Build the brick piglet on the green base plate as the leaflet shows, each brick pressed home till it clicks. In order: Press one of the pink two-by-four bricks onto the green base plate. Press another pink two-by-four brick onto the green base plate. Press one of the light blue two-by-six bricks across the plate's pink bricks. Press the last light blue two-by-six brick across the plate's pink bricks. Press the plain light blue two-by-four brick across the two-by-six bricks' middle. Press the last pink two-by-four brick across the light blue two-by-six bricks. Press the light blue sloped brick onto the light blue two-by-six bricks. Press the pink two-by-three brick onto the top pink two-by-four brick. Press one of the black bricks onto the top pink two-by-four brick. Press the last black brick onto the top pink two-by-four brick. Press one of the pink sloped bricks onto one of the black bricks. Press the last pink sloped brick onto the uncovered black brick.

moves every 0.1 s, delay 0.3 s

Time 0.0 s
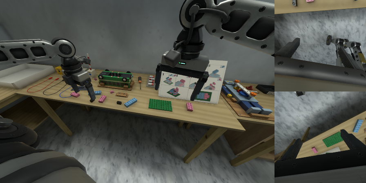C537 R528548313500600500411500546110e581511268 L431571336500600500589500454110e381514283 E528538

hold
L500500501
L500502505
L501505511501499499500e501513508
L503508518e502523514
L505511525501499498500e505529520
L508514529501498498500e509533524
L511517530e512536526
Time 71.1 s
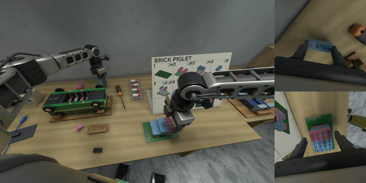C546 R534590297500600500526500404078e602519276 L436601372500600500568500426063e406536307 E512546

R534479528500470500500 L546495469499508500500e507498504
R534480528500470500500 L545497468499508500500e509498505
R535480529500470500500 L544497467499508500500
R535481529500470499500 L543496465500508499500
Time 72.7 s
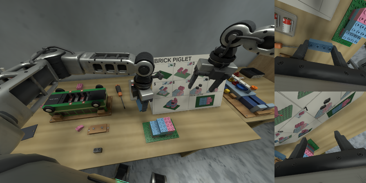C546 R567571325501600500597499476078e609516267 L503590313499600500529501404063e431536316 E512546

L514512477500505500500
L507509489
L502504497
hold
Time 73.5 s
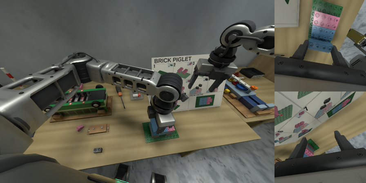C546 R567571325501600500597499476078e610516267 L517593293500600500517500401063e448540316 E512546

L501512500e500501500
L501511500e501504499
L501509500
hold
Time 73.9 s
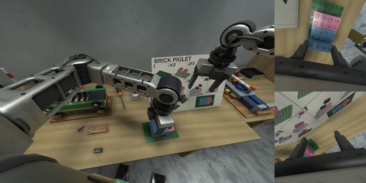C546 R567571325501600500597499476078e610516267 L517597293500600500517500401063e449540316 E512546

hold
L501501501
hold
hold
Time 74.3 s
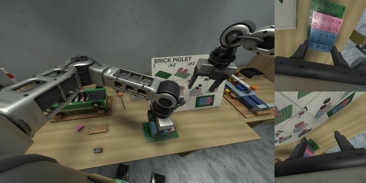C546 R567571325501600500597499476078e610516267 L517600293500600500517500401063e449542316 E512546

hold
L500505501
L500509500
L500513500
L500516500
L500514500
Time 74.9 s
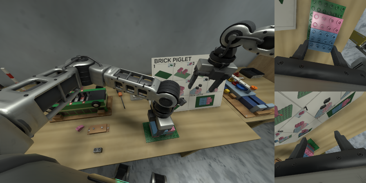C546 R567571325501600500597499476078e610516267 L518600293500600500517500401063e449542316 E512546

hold
L500507500
L499501500
L500500500
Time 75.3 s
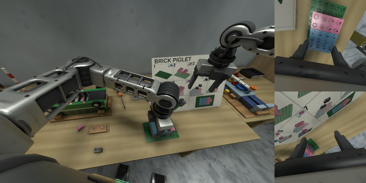C546 R567571325501600500597499476078e610516267 L518601293500600501517500401063e449543316 E512546

hold
L500500500
hold
L499500500500500501515
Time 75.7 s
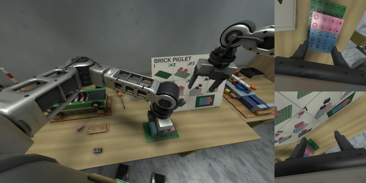C546 R567571325501600500597499476078e610516267 L518601293500600500517500401063e449543316 E512546

hold
L500500500
hold
hold
hold
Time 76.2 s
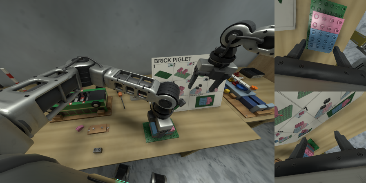C546 R567571325501600500597499476078e610516267 L517601293500600500517500401078e449543316 E512546

L500498500
L500488500
L498478502500499500500
L490472513500494500500
L481473525500488500500
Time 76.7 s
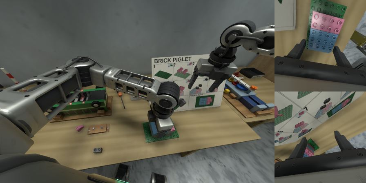C546 R567571325501600500597499476078e610516267 L517601293499600500517500401078e449542316 E512546

L472483535500485500500
L468495541500485500500
L466501543500484500500
L466503543500484500500
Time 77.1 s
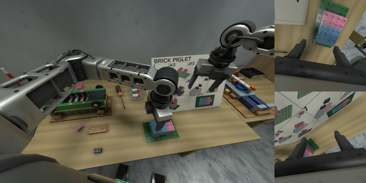C546 R567571325501600500597499476078e610516267 L512589300500600500528500404078e440536317 E512546

L466503543500484500500
L466503543500484500500
L465503542500484500500e472495492
L464503540500484500500
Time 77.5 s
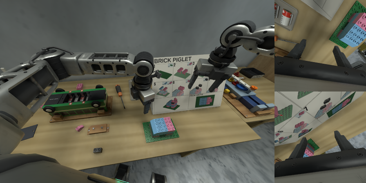C546 R567571325501600500597499476078e610516267 L497589318500600500550500413078e423536314 E512546

L461503538500484500500
L459503536501484500500
L457503534501484501500
L456503531500484501500
